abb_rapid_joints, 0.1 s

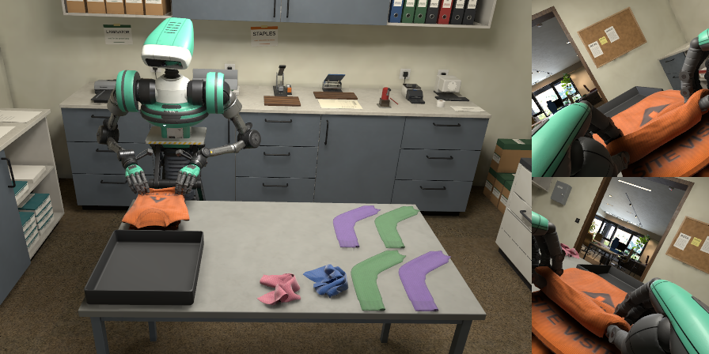R joints -19 28 -18 129 12 -25 19, 406 -77 91, 45 40 -80, 80 22 56, 1, tips 21 43 122, 22 61 126, 4 58 125, -12 64 120, -27 55 109. L joints -14 32 -30 130 -23 -33 53, 405 62 91, 51 -31 -80, -81 14 -57, 3, tips 13 -43 122, 18 -61 127, 4 -60 126, -13 -52 122, -28 -53 109. Torso joints 318. Base. Camera 2142 345 1012, -90 5 -44, 4 100 3
T_ROB_R: MoveAbsJ [-18.9,28.2,-17.7,129.3,12.1,-25.3,19.5], vmax, fine, tool0;
T_ROB_R: g_MoveTo 1.4;
T_ROB_R: Set_thumb [20.8,43.3,121.7];
T_ROB_R: Set_index [21.9,61.1,125.8];
T_ROB_R: Set_middle [3.8,58.3,124.8];
T_ROB_R: Set_ring [-11.8,63.6,120.2];
T_ROB_R: Set_little [-27.2,55.0,108.9];
T_ROB_L: MoveAbsJ [-13.8,32.3,-29.8,130.3,-23.2,-33.3,53.5], vmax, fine, tool0;
T_ROB_L: g_MoveTo 2.7;
T_ROB_L: Set_thumb [13.5,-42.8,121.9];
T_ROB_L: Set_index [18.1,-61.1,126.5];
T_ROB_L: Set_middle [4.3,-59.9,126.4];
T_ROB_L: Set_ring [-12.7,-51.7,122.1];
T_ROB_L: Set_little [-27.8,-53.4,109.2];
Set_torso [318.2];
Set_base [0.0,0.0,0.0];

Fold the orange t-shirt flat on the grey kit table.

T_ROB_R: MoveAbsJ [-21.0,28.0,-17.4,129.9,11.2,-23.8,19.2], vmax, fine, tool0;
T_ROB_R: g_MoveTo 0.0;
T_ROB_R: Set_thumb [18.7,65.0,110.8];
T_ROB_R: Set_index [20.3,42.1,118.4];
T_ROB_R: Set_middle [4.1,51.1,121.2];
T_ROB_R: Set_ring [-11.8,64.4,120.2];
T_ROB_R: Set_little [-27.1,55.0,108.9];
T_ROB_L: MoveAbsJ [-16.3,31.8,-29.1,130.7,-25.3,-31.9,54.0], vmax, fine, tool0;
T_ROB_L: g_MoveTo 0.0;
T_ROB_L: Set_thumb [18.9,-65.6,111.0];
T_ROB_L: Set_index [19.4,-39.5,118.4];
T_ROB_L: Set_middle [4.5,-49.4,121.6];
T_ROB_L: Set_ring [-12.7,-52.2,121.9];
